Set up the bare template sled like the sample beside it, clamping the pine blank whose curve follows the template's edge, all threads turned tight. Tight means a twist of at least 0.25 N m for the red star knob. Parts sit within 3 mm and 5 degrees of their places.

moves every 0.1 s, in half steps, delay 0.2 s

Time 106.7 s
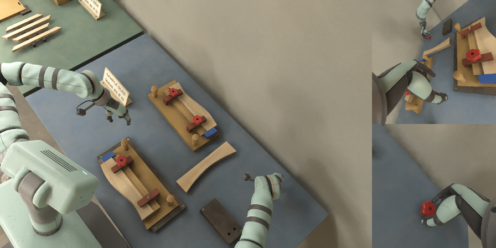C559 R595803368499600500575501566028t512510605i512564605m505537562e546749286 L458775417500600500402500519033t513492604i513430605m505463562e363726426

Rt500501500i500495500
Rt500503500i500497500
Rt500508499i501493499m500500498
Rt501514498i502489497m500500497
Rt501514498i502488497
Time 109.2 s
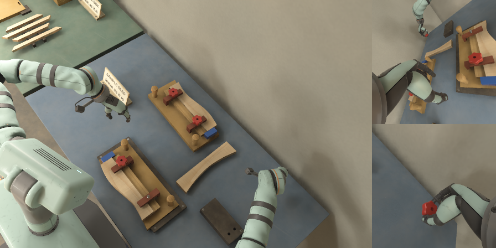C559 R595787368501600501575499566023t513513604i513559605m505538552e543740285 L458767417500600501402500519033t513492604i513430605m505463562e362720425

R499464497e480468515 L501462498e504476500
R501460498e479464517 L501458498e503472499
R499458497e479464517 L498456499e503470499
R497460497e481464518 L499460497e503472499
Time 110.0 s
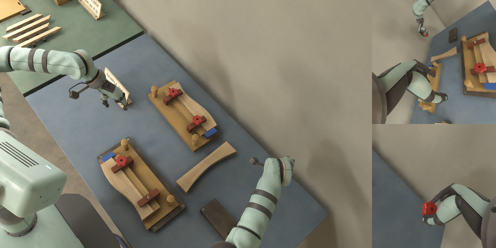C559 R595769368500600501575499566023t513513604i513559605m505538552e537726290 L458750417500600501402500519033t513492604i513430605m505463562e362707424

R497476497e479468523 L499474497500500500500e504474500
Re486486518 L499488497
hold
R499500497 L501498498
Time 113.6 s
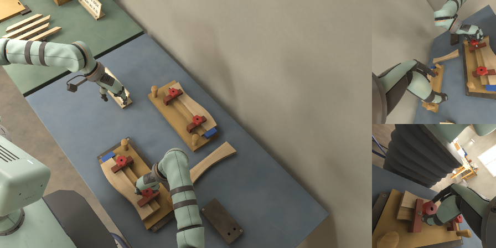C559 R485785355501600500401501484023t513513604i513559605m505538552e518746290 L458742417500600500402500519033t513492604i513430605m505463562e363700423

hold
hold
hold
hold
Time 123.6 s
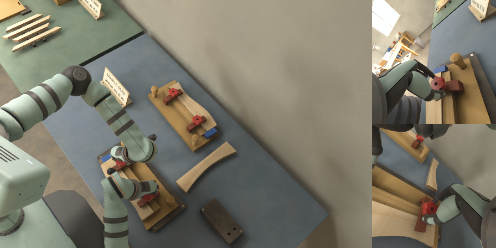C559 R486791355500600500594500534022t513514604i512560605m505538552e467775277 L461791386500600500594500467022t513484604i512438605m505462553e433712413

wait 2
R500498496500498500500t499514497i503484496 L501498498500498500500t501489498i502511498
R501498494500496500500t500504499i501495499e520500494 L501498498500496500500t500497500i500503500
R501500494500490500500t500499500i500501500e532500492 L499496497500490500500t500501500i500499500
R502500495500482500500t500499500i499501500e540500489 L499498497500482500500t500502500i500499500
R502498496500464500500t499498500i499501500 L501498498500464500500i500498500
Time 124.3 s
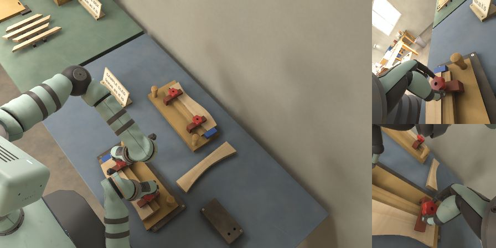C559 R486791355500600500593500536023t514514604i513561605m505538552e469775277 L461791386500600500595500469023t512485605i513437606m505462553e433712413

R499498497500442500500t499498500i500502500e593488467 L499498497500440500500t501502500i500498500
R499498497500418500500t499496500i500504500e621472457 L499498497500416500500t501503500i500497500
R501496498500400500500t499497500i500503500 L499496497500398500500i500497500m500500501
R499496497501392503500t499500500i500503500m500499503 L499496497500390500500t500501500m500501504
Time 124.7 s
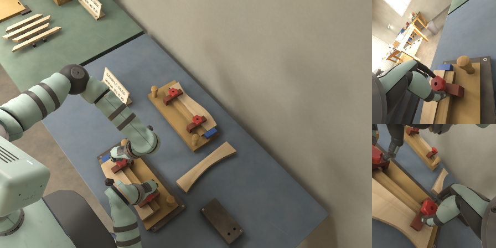C559 R486791355500600500569500572028t513510604i512564605m505538552e489772270 L461791386500600500599500514027t512488605i513434606m505462553e429712415

R499496497501392503500m500500505 L498498499500390500500i500499500m500502506
R499496497501392503500t500502500m500500505 L498498499499390497500m500501506
R498496499499392502500m500500505e589416506 L498498499499388497500m500500505e419498530
R498494499499392502500m500500505 L496498500500388500500m500500504
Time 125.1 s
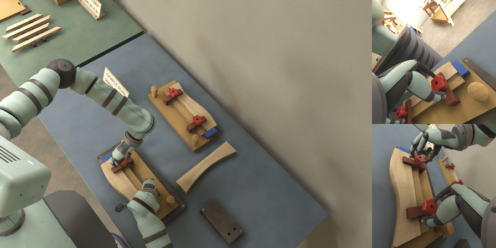C559 R486792354501600500505500600029t513510604i512566605m505537556e511761264 L461791386499600500564500577028t513489605i513432606m505464557e420713420

R501494498501392503500t500501500m500499504e551432542 L496498500500390500500
R501494498501392503500 L498496499499388497500
R500494500501396503500e510466568 L499496497499392497500
R500494500500412504500i501500500m500500501 L497496497501412498500
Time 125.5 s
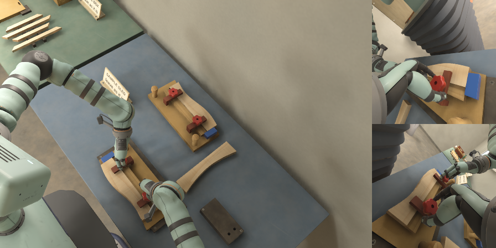C559 R486792354501600500431501572028t513511604i512567605m505537561e527744269 L461791386499600501484499599028t513489605i513432606m505464562e402712426

R498494499499430502500 L497496497501430498500e491456505
R499496497500440500500 L498498495498438499500e497470503
R501498498500440500500 L498496490497438501500e460528498
R499498497500430500500 L498496490500428500500e421588487
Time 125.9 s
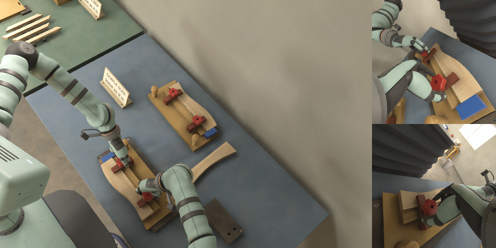C559 R486791355500600500402500517028t513511604i513567605m505536562e527739282 L461791386499600501428499569028t513489605i513432606m505464562e393704428

R496496498500422500500 L498498499503416499500e423602477
R496496498501412498500 L498498504503404499500
R499496497501400498500 L502496501503394499500
R501498498501394498500 L503496499503388497500
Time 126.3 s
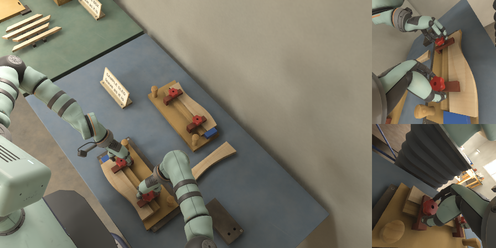C559 R486791354499600500407499463028t513511604i513567605m505537562e524735295 L460791385498600499402498519028t513489605i513432606m505464562e380717425

R501498498501394498500 L501496498503388499500
R502496496499408497500 L499496497503402499500
R500496496499428497500 L499496497504424500500
R499498497501456498500 L500498496504454502500
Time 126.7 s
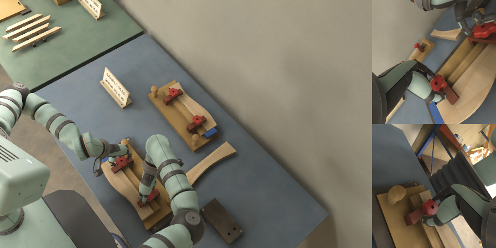C559 R486791354499600500469500405028t513511604i513567605m505537562e514729312 L461791386500600498425499434028t513489605i513432606m505464562e381745413

L500498496502482501500e514520482
R501498498500498500500 L499498497502496501500
hold
Rt500501500i500499500 Lt500499500i500502500
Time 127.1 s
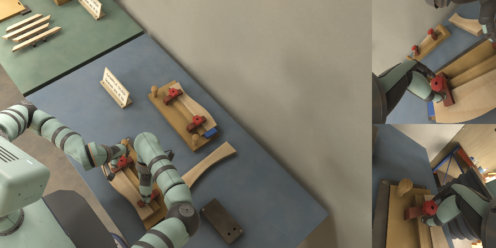C559 R486791354500600500488500401028t513511604i513567605m505537562e512728314 L461791386501600499440500420028t513489605i513432606m505464562e383752407

Rt500505500i500495500 Lt500495500i500505500
R500496496500504500500 L500498496500504500500i500505500
R500496496500506500500t500505500i500495500 L500498496500506500500t500495500i500506500
R499498497500506500500t500501500i500499500 L499498497500506500500t500499500i500502500
R501498498500510500500t500508499i500492499m500500499 L499496497500510500500t500492499i501510498m500500499
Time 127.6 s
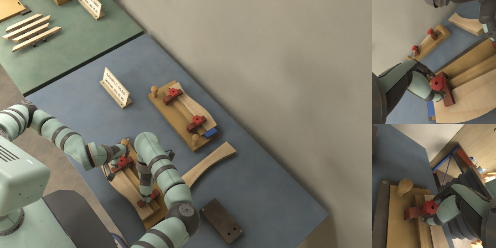C559 R486791354500600500487499401024t513514604i513564605m505537562e512728314 L461791386500600500439500421024t513486605i513436606m505464562e383752408

R499496497500516500500t501516497i501484497m500500497 L500496496500516500500t501485497i502518496m500500497
R499496497501532498500t502520495i502479495 L500498496500532500500t501480495i503522494
R499498497500552500500m500500497 L500496496500554500500m500500497
R499498497502574501500t502520495i503478494m500500497 L500496496500578500500t501484496i503519495m500500497
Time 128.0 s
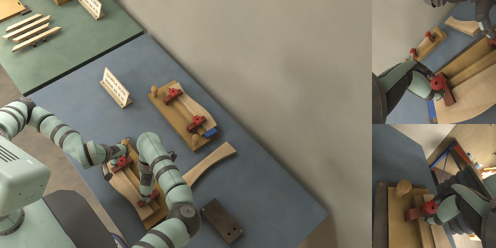C559 R486791354500600499476499403021t513516604i513563605m505537561e514728313 L461791386500600500431500428021t513484604i512437605m505464560e381747411

R499496497502592501500i502478494 L500498496500598500500t501491499i502513498e479398554
R499498497500602500500m500500497 L500498496497608501500t501492499i502512498m500500497
R499498497500606500500 L498498495497610501500t501489498i502514497
R501496498502592501500 L498498495498596499500t502486497i502517496m500500497
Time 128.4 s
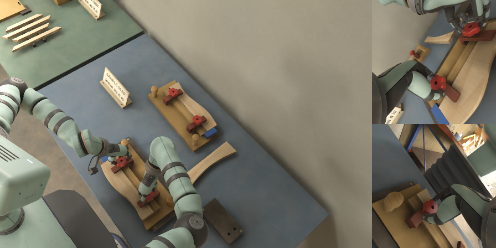C559 R486791354500600500432500427020t513517604i514563605m505537558e519731306 L461791386500600501404500473020t512483604i512437605m505464557e377732420

R500498500502572501500m500500498 L500496496498576499500t503484497i503519496
R500498500500562500500e517506451 L500496496497566501500t503482496i503520495m500499498
R501496498500560500500 L499498497497562501500t504481496i504521495
R501498498502562501500t499520495m500501498 L500498500500564500500t504480495i504522494e543480501
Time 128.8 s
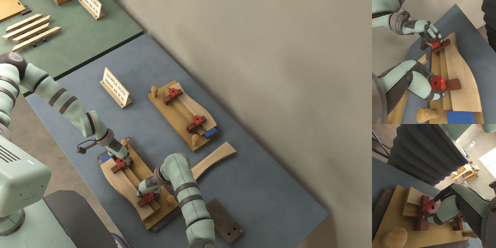C559 R486791354500600500401500487020t514517604i512563605m505537555e526736291 L460791385500600500410499543021t511484604i512437605m506464554e383712427

R501498498502564501500 L499496497502568501500t503480495
R500498500500566500500 L498496495498572499500t500482495i502521494
R502498501499580497500 L497498497498586499500t500484496i502519495
R503498499499598497500e499520443 L497498497500602500500t501481496i503521495
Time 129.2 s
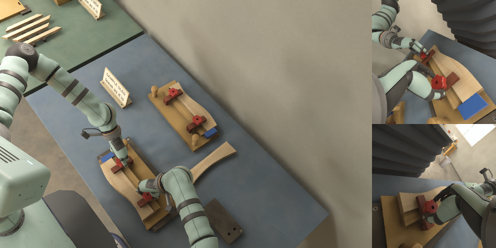C559 R486791354499600500406499535020t513517604i512563605m505537553e529737280 L461791386499600501441499580021t513483604i513437605m505463553e393706428

R501498498501604498500 L499496497500610500500t501484497i503519496
R501500498501604498500 L499496497500612500500t502489498i503514497m500499499
R503498499501606498500e443578471 L499498497502612501500t501492499i502511498
R503498499501608498500 L498498499502610501500t501490498i502512498
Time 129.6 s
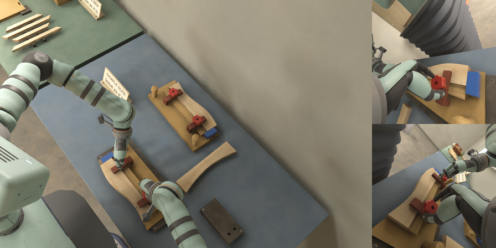C559 R486791354500600499459501591021t514517604i512563605m505538553e526745267 L461791385501600499521500598021t512484604i512437605m505463553e409714424

R503498499501608498500 L498496499502610501500t500491498i501511498e577494468
R503498499501608498500 L498498499502610501500
R503498497499608497500 L498498499502610501500i502511498
R502498496499606497500 L498496499502608501500
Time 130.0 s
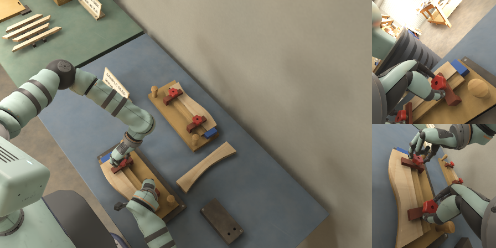C559 R486791355499600499528501596021t514517604i513563605m505538553e513759266 L461791385501600499582500558022t512484604i512437605m505462552e422713419

R502498496499588497500t497521494i503479494 L500496500503590499500
R500498496499566497500 L500496500503568499500
R500498496499538497500 L498496499502538501500t502486498i502511498
L499496497500514500500t502484497i502513497
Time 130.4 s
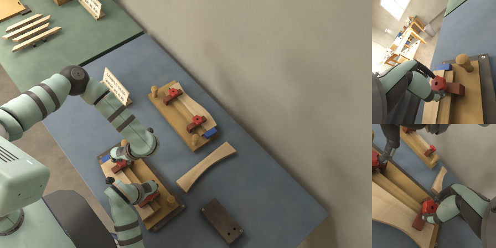C559 R486791355498600500587501550021t514516605i513562605m505538553e482773274 L461791385500600499599500483023t512486604i512438605m505462552e431713414

Lt503482497i502515497
Lt503480496i502517496
R500498496500500500500 Lt503478495i503519495
hold
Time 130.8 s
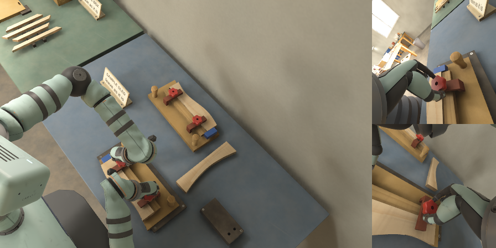C559 R486791355499600500594500534021t512516604i514562605m505538553e473774277 L461791385500600499594500465022t512485604i513439605m505462552e432713413

hold
Rt500521495 L500496500i502519495
Rt501519496i501481495 Lt503481496i502517496
R500498496500496500500t500509499i500491499 L500496500502496501500t501491499i501508499
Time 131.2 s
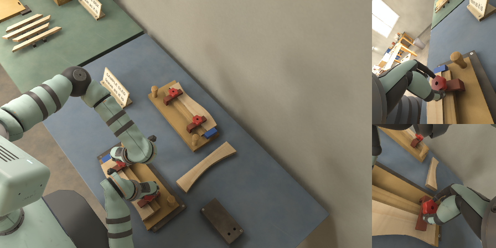C559 R486791355500600500594500533021t512516604i514562605m505538553e473774277 L461791385500600499594500465022t512485604i513439605m505462552e432713413

R500498496500494500500t500499500i500501500 L498496499502494501500t501500500i501500500
R500498496500490500500 L498496499501488498500t500501500i500499500
R499498497500484500500t499499500i500501500 L498498499501482498500t500501500i500498500
R498498499500466500500t499499500i500502500 L498498499500468500500t501502500i500498500
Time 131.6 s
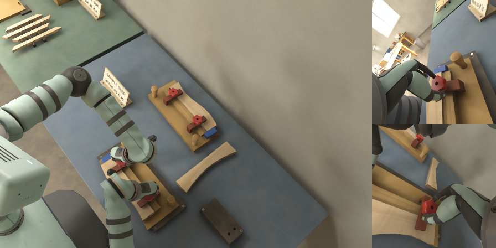C559 R486791354500600500594500535023t514515605i515563606m505538553e474774277 L461791385499600500594500467024t511487605i513438606m505462552e432713413

R498498499500446500500t499497500i500503500e588486473 L499496497500448500500t501503500i500497500
R498498499500424500500 L501498498500426500500
R498498499499402502500m500499503 L501498498500406500500t500501500i500497500m500501502
R499496497499392502500i499500500m500500505 L499496497500396500500t501499500m500501505
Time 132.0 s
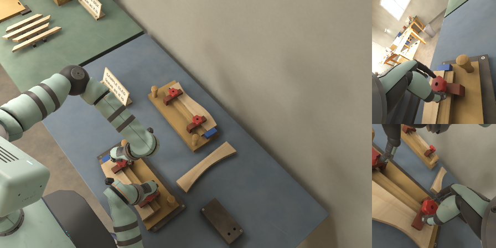C559 R486791354500600500579500562027t513513605i515566606m505538553e485773273 L460791385500600500600500497028t512489605i513435606m505462552e431713414

R499496497499390502500m500500505 L498498499498394499500m500500506
R499496497499390502500m500500505 L498498499498394499500m500500505
R499496497500390504500i499500500m500500505 L496496498500394500500m500500505
R499496497500390504500m500499504 L496496498500394500500m500501504e421496526
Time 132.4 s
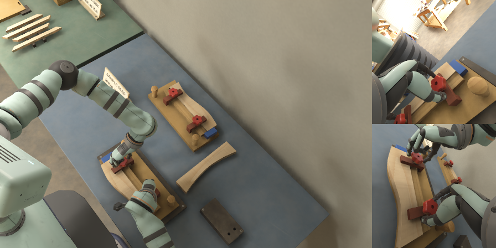C559 R486792354501600499510501599028t512511605i514567606m505537557e514758266 L461791385500600500572500569029t512489604i513433606m505462557e422714419

R500494500501392503500 L498498499498394499500
R502494501501392503500 L498498499499394497500
R502494501501392503500e508466567 L498498499501394498500m500500501e424482515
R500492500501398503500 L496498498500400500500
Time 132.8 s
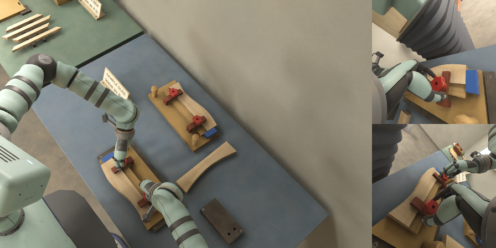C559 R486792354501600499434501575028t512511605i513567606m505536562e530739270 L461791385499600500500500600028t512489604i513433606m505463562e405713425

R498494499499408502500 L496498498501410498500
R498496499499416502500 L497496497501418498500
R499496497499422502500 L499494493498426499500e466508498
R501496498500428500500 L500496491498432499500e435564489
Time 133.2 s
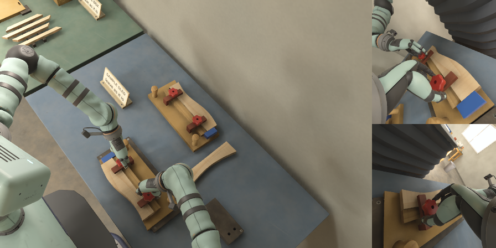C559 R486792354500600500400500502028t512511605i513567606m505536562e528733288 L461792386499600501428499569028t512489604i513432606m505463562e391706428

R498496499501428498500 L500498496501430498500e427594477
R499496497501414498500 L498498499503414499500
R499496497501400498500 L499498502503398499500
R499498497501394498500 L502496501503392499500
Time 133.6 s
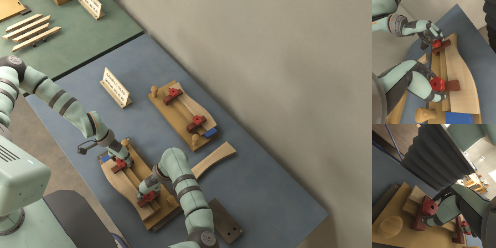C559 R486791354499600500416499445028t512511605i513567606m505536562e522730302 L460791385498600499402499519028t512489604i513432606m505463562e377723423

R502498496499396497500 L503496499503396499500
R503498497499414497500 L501496498503412499500
R501498498501436498500 L501496498503434499500
R499498497501464498500 L499498497504464502500
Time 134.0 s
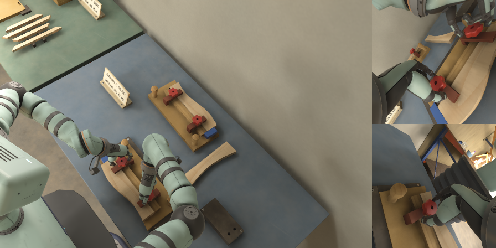C559 R486791354499600500476500403028t512511605i513567606m505536562e514726314 L461791385500600498415499447028t512489604i513432606m505463562e378743413

L499500497504488502500
hold
L499498497
Rt500503500i500497500 Lt500497500i499502500
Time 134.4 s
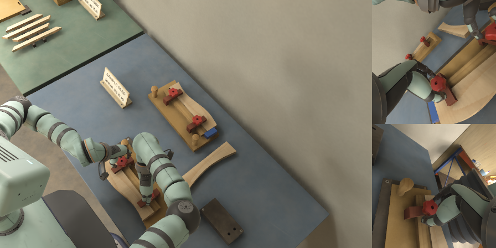C559 R486791355500600500492500400028t512511605i513567606m505536562e512726315 L461791386500600500425500434028t513489604i513432606m505463562e379749409

R500496496500502500500t500505500i500495500 L499496497500502500500t500495500i499505500
R500496496500504500500t500505500i500495500 L499496497500504500500t500495500i500505500
R501498498500506500500t500505500i500494500 L499496497500504500500t500495500i500506500
R501498498500506500500i500495499 L500498496500506500500t500501500i500502500
R499496497500510500500t501512498i501487497m500500498 L500498496500512500500t500493499i501510498m500500499
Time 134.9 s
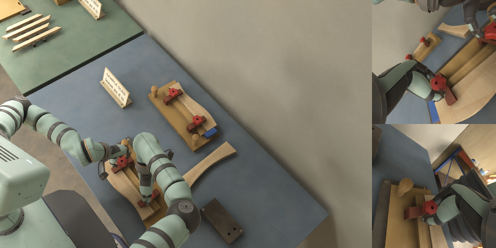C559 R486791354500600500491500400024t512514605i513564606m505536562e513726315 L461791386500600500424500435023t513485605i512435606m505463562e379748410

R499498497500520500500t502518496i502481495m500500497 L499498497500522500500t501485497i502517496m500500497
R501498498502538501500t502511498i501488498 L499498497500542500500t501479495i503522494
R499496497502560501500t502508498i501491498m500500497 L500496496500564500500m500500497
R499496497500582500500t501508498i501489498m500500497 L500498496500588500500i504522494m500500497
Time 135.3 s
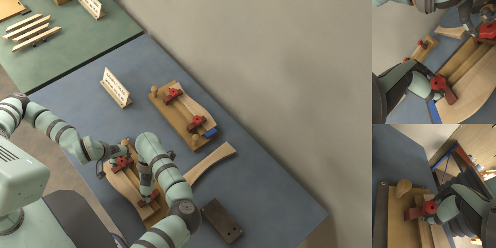C559 R486791354500600500478500403021t512516605i513562605m505536560e514726314 L461791386500600500415500447021t513484604i512437605m505463561e377743414

R502498496500598500500t501510498i501488497 L498498495499606502500t502480495
R502498496500598500500t500512498i501486497m500500497 L498498495497608501500m500500497e532390547
R502496496500592500500t501514497i501484496 L499498493498602499500
R501496498502584501500t502516497i502482496m500500498 L500496496498592499500
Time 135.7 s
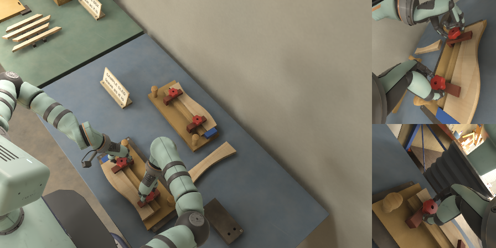C559 R486791354500600500430500429022t513516604i513563605m505536557e520728307 L461791385499600501400499503020t511483604i512437605m506463558e376728421

R501496498502576501500t502518496i502479495m500500498 L500496500500582500500t505480495m500500498
R501496498502572501500m500501498 L500496500500576500500e537498501
R501498498500578500500i503478494 L499498497499584502500t504481496i502521495m500500498
R501498498500594500500 L497498497497604501500t503480495i502522494m500499498
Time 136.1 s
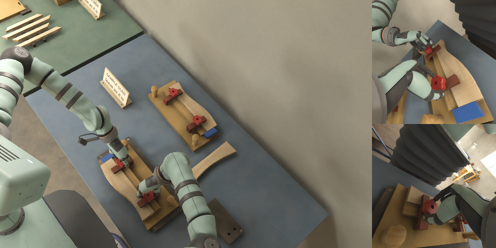C559 R486791354500600500401500485020t513517604i513563605m505536555e527732293 L461791386500600501426499567020t512483604i513437605m506463555e389709427

R501498498500604500500 L498496495498614499500t502480495
R502498496500606500500e510512432 L500496496498618499500
R500498496501606498500 L500496496500618500500
R500498496501606498500e476552450 L498496495502616501500t502483496i502519496
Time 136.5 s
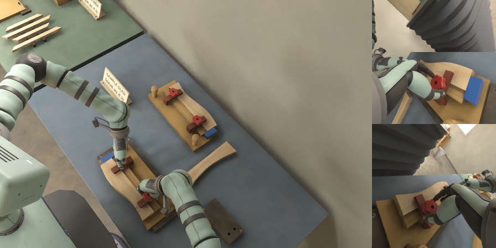C559 R486792354500600499414501552021t513517604i514563605m505537553e531734278 L461791386500600500491500600021t513483604i512437605m506462553e399715426

R499498497503608499500 L497498497502618501500t502485497i502517497
R499498497503610499500 L497498497502618501500t502483496i503518496
R501498498501610498500 L496496498502616501500t501480495i503521495
R501498498501610498500 L498498499503616499500t501479494i503521494
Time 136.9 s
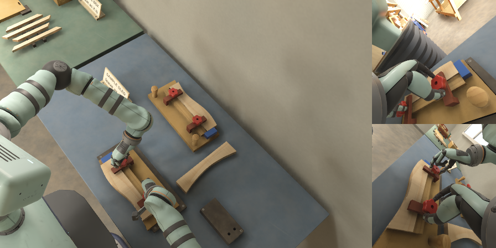C559 R486792354499600499478501598021t513517604i514563605m505537553e527744267 L461791385500600499572501569021t514484604i512437605m506462553e418716420

R500496500500608496500 L498498499503604499500
R500496500500608496500 L498496499502584501500t501481495i503519495
R501496498499598497500 L500496500500554500500t500487498i502513498
R499496497499578497500t502521495i501482495 L500496500500524500500t500491498i502509498
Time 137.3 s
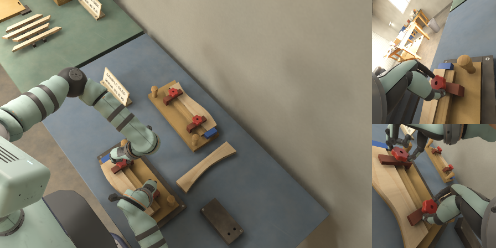C559 R486792354498600500557501582021t513516604i514562605m505537553e506764269 L461791385500600499600500491021t514484604i512438605m506462553e429716414

R499496497499550497500
R499496497499522497500 L499498497
Lt500487498i501511498
Lt500489499i501509499
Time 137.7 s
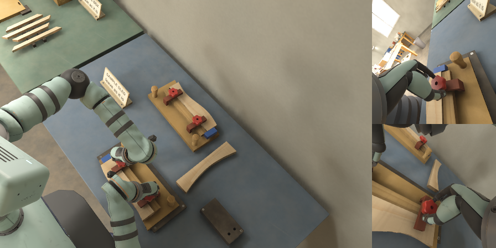C559 R487792354499600500593501537022t513515604i514561605m505537553e479773276 L461791385500600499594500466022t513485604i513438605m506462553e431716413

hold
Rt501511498i501491498 Lt500495499i501505499
R499496497500498500500t499500500i500499500 L498496499500496500500t500500499i500501500
R499496497500494500500t500499500i500501500 L498496499500492500500t500501500i500499500
R499498497500488500500t500498500i500501500e527496494 L499496497500488500500t500501500i500498500
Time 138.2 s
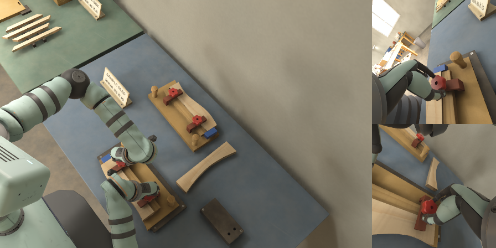C559 R486792354500600500594500535022t514515604i514562605m505537553e478773277 L461791385500600499594500467023t513485605i513437605m506462553e431716413

R499498497500474500500t500498500i500502500 L499498497500474500500t500502500i500498500
R499496497500454500500t500497500i500502500 L499498497500454500500i500498500
R500496500502430501500i500502500e619462472 L499498497502432501500
R500498500502408501500m500500502 L501496498500412500500i500498500m500501504
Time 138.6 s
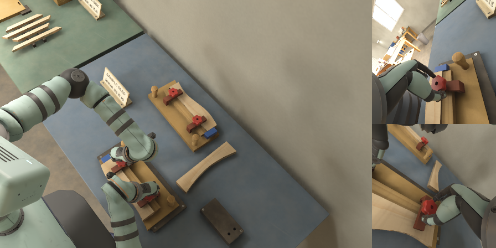C559 R486792354500600500589500545025t514513605i514564605m505537553e483773275 L461791385500600499597500478026t513487604i513435605m506462553e430716414

R501498498499398502500m500499505 L500496500500398500500m500500505
R499496497499394502500t499500500i499501500m500500505 L498498499500394500500m500500505
R497496497499392502500t499501500m500500505 L498498499500394500500m500500505
R497496497499392502500i499501500m500500505 L498496499501394498500m500501504e431498529
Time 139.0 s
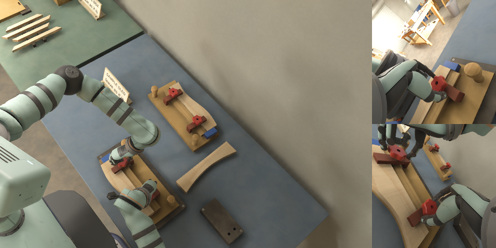C559 R487792354501600500545500589028t513511605i514566605m505537555e511760269 L461791385500600500591500540027t513488604i513433605m506463556e424716417

R499496497500392504500 L496496500501394498500m500501504
R500496500500392504500 L496498498498396499500
R504494502501394503500 L498498499498396499500
R504494502501394503500 L498498499501394498500
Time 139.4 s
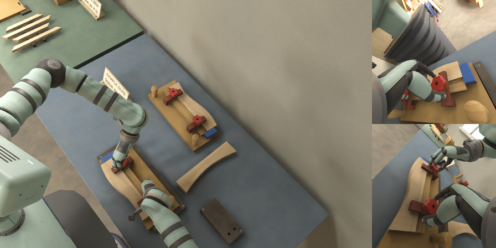C559 R486792354501600499465501594028t513511605i512567605m505537561e529740269 L461791385500600501533499594027t513488604i513433605m506463561e409716423

R499494502501396503500 L496498498501396498500e434476510
R496494500501402503500 L496498498501402498500
R496496498499406502500 L499496497501408498500
R499496497500412500500 L499496493498416499500e451518496
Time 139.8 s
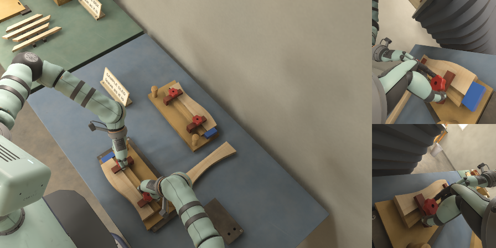C559 R487792354501600500408501540028t513511605i512567605m505537562e533729281 L461792386499600501456499590027t513488604i513433605m506464562e392713427

R499496497500416500500 L498496490498420499500e432572481
R498498499500412500500 L497498497501412498500e430594469
R498498499501402498500 L500496500503400499500
R499498497501396498500 L502496501503394499500
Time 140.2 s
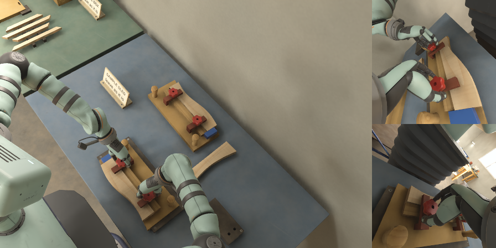C559 R487792354499600500404499473028t513511605i512567605m505537562e527728296 L461792385498600499410499544027t513488604i513433605m506464562e381717426

R499496497501394498500 L502496501503392497500
R499498497501406498500 L501496498503404499500
R502498496499426497500 L501496498503424499500
R502498496499454497500 L500496496504452500500
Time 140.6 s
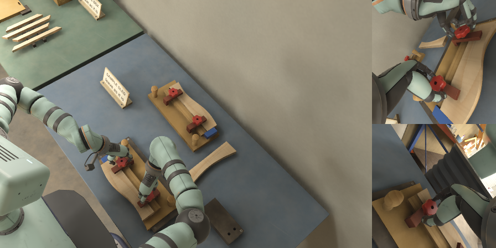C559 R486791355499600500450500413028t513511605i512567605m505537562e517725311 L461792385500600499405499468027t513488604i513433605m506464562e375738416

R499498497501482498500 L499498497504480502500
hold
hold
Rt500501500 Lt500499500i500501500
